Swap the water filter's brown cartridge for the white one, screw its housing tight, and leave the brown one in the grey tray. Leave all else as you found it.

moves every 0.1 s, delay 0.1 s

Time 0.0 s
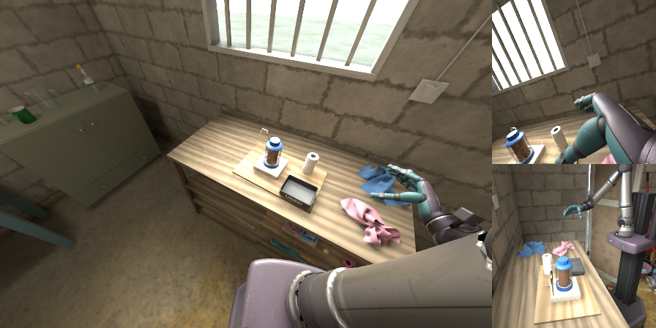C549 R605603325447544572568471568096t515488623i521606624m504606625r487607622l472604602e556530254

hold
B501505500
B503516500
B505532500
R496499501 B508546500
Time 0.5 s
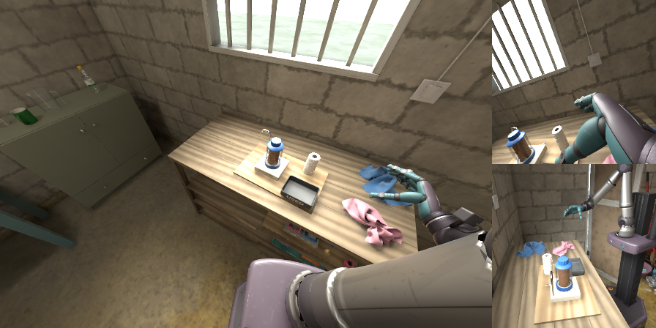C549 R605604326446544572568471568096t515488623i521606624m504606625r487607622l472604602e555530254

B509555500
B510558499
B509554499
B508544500
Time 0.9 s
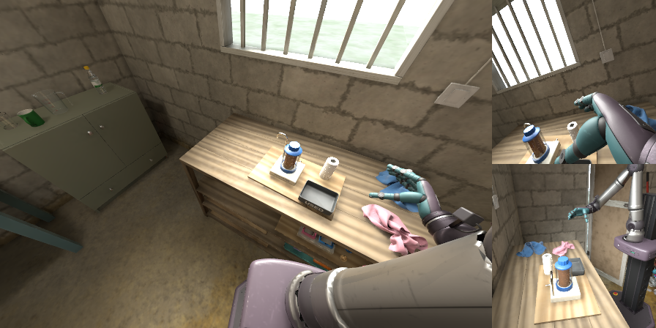C549 R605603325447544572568471568096t515488623i521606624m504606625r487607622l472604602e556530254

B505530500
B502514500
hold
hold
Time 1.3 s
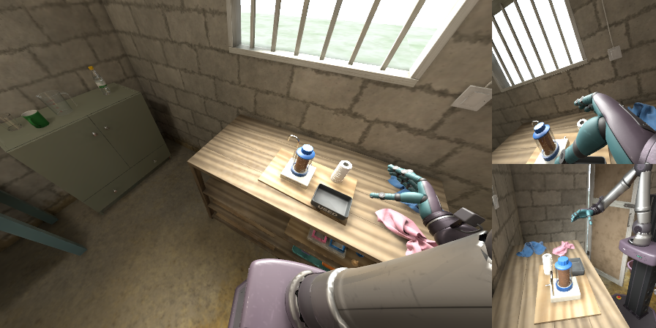C549 R606603325447544572568471568096t515488623i521606624m504606625r487607622l472604602e557530253

hold
hold
hold
hold
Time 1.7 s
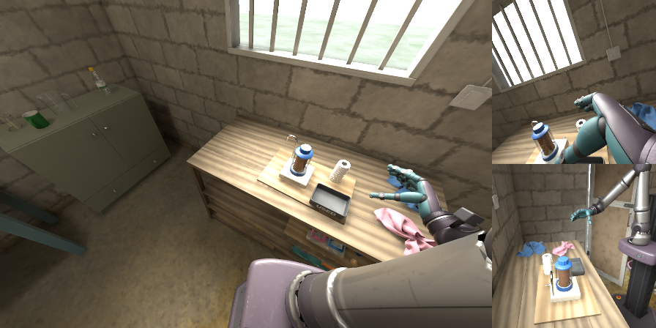C549 R605603325447544572568471568096t515488623i521606624m504606625r487607622l472604602e556530254

hold
hold
R500498500
R500492500e500493500
R500483500e500484500
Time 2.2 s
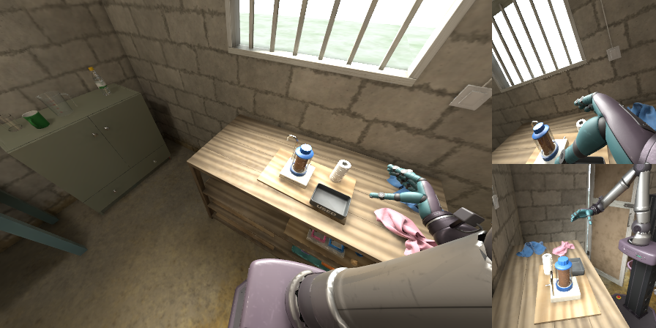C549 R605603325447544572568471568096t515488623i521606624m504606625r487607622l472604602e556530254

R500475499e499476500
R500470499e497473500
R500470499e497473500
R499475500e501474500
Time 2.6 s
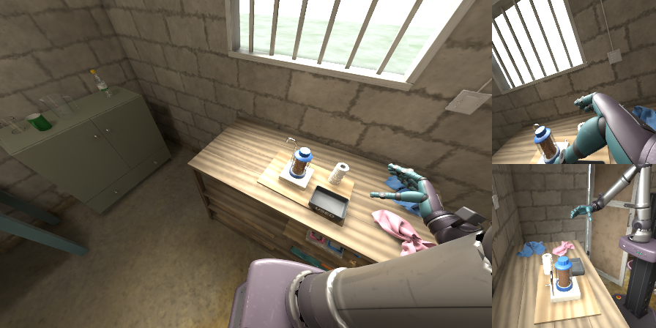C549 R605602325447544572568471568096t515488623i521606624m504606625r487607622l472604602e555530254

R499484500e504480500
hold
hold
R500500499
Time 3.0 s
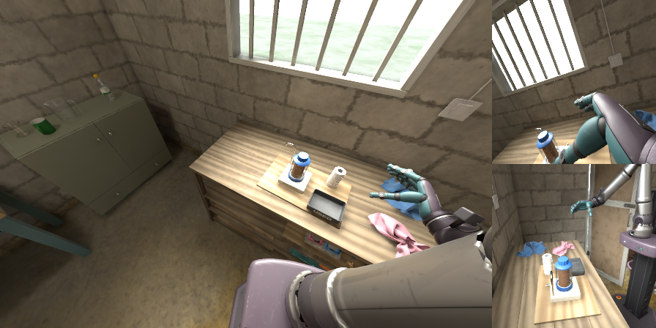C549 R605603325447544572568471568096t515488623i521606624m504606625r487607622l472604602e556530254

hold
hold
R495502509497497499500t500505501i500495501m500495500r500495500l500497502
R490505519494493498500
R484509532490488497500t500505501i500493501m500495500r500495500l500497502
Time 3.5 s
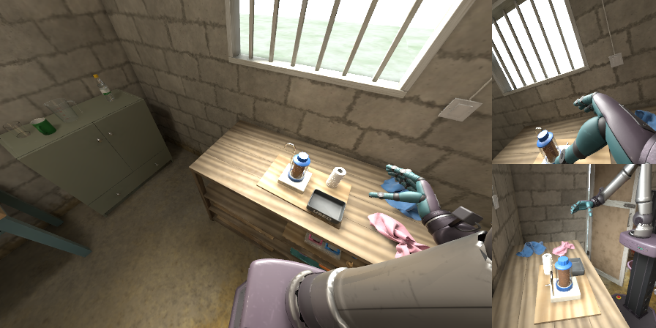C549 R605604326446544572567471568096t515489623i521604625m504605625r487605622l472604603e556530254

R480512539487485496500t500505500m500495500r500495500l500496502
R477514544486484496500t500505501i500499500m500499500
R476514547485483495500t500515502i500494501m500497500
R475515548485483494500t500506501i500498500
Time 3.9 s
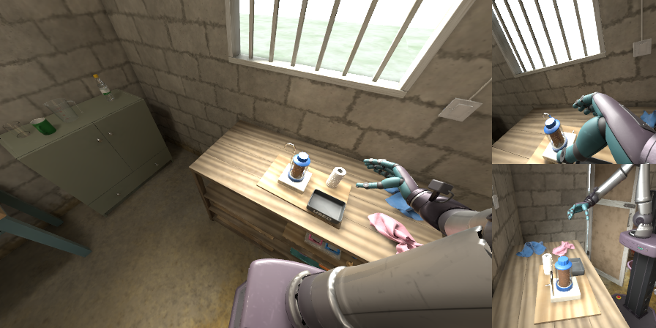C549 R598608339437556554553480583086t515498625i521598626m504599625r488598622l472598605e558530256

R474515549484484493500t500512501i500494501m500496500
R473515550485486490500t500492498i500503499m500499500
R472515551485488487500
R471515550487490484500
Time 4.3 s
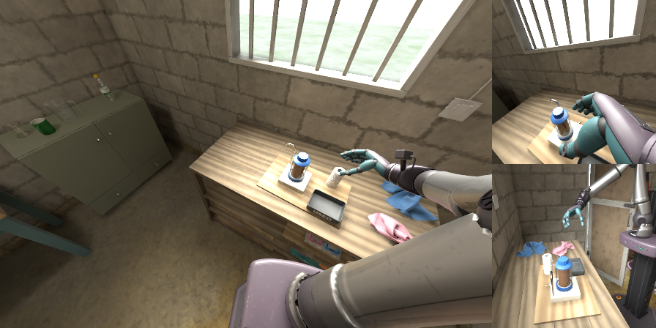C549 R590614352434568533537491593073t515506626i521593626m504596625r488598622l472598606e564532261

R471515548488493481500
R472514545490496479500t500499500
R473512542492498478500
R474511539493499477500
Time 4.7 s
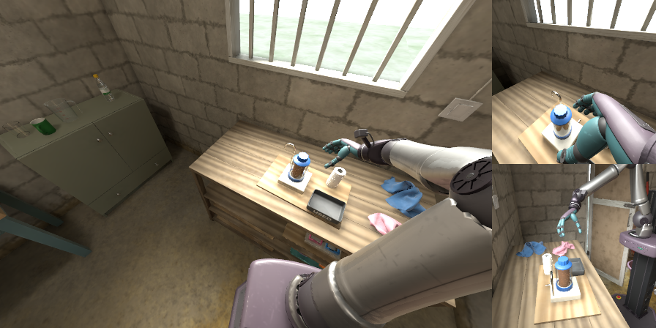C549 R580620370449585514526500596085t515497624i521597625m504596625r488598622l472598606e564533269

R475511537494500477500
R475511536495500476500
R475511536495500476500
R477510534495500478500
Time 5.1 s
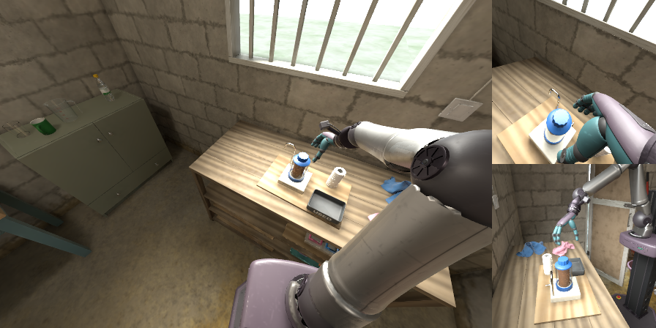C549 R574624381470595507526501597085t515497624i521597625m504596625r488598622l472598606e559534277

R479510532495500480500
R482508525496500483500
R486506519498500487500
R492503511499500492500
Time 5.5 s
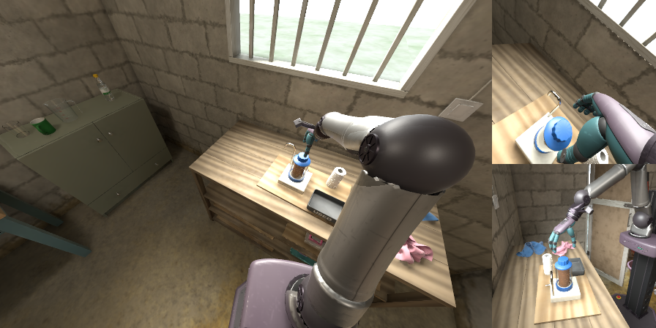C549 R567628392495600500526501597085t515497624i521597625m504596625r488598622l472598606e550536287

hold
hold
hold
hold
hold
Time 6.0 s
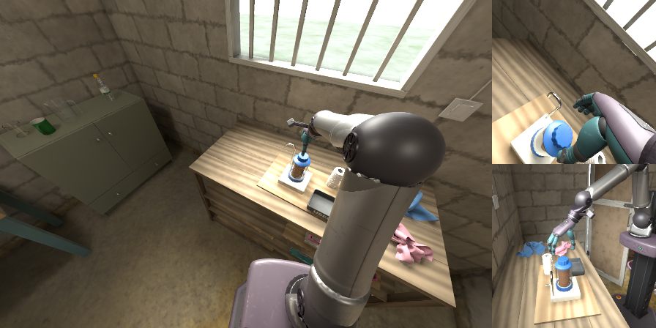C549 R566629395500600500526500597085t515497624i521597625m504596625r488598622l472598606e546537290

hold
R501499497
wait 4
R504510495500502499500t500506500i500494500m500495500r500495500l501493503
R506520492500506499500
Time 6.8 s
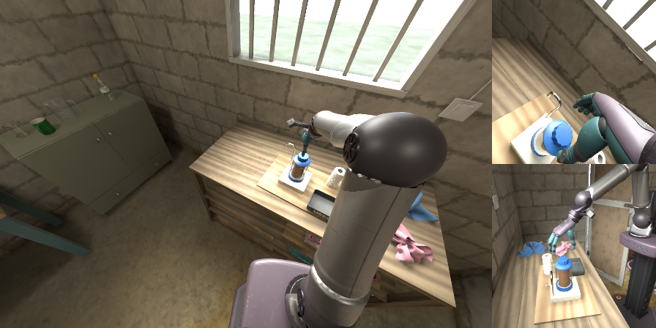C549 R566629394500600500526500597085t515497624i521597625m504596625r488598622l472598606e546537290

R506527491500512500500t500506500i500495500m500495500r500495500l500498501
R504525494500517500500t500504500i500498500m500499500r500496500l500499501
R501522497500521500500t500513501i500493501m500496500
R500519498500522500500t500501500i500499500m500498500
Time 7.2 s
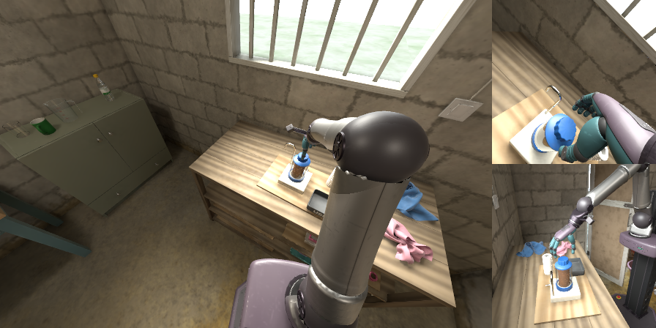C549 R568637392500600500536500593072t515504624i521591625m504591625r488591622l472593608e542538293

R499517498500522499500t500497500
R500514498500522499500
R500509499500527499500
R501504500501535500500
